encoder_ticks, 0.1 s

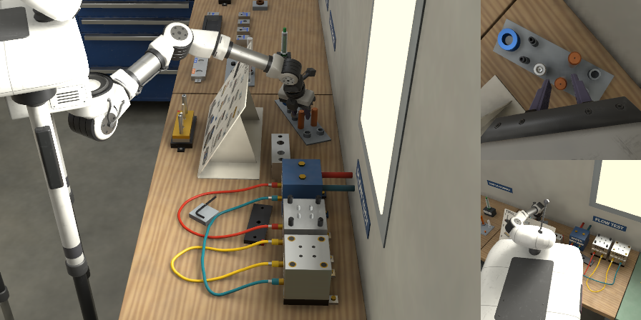R joints -40 107 120 71 88 59 -73, 928 166 62, 32 27 -91, 64 -77 0, 40. Torso joints 663. Base. Camera 157 -1522 1230, 25 77 -59, 95 -32 -1
1591,3262,3413,2859,3052,2718,1218,40,663,0,0,2048

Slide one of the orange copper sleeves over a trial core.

1589,3262,3412,2861,3052,2716,1223,0,663,0,0,2048
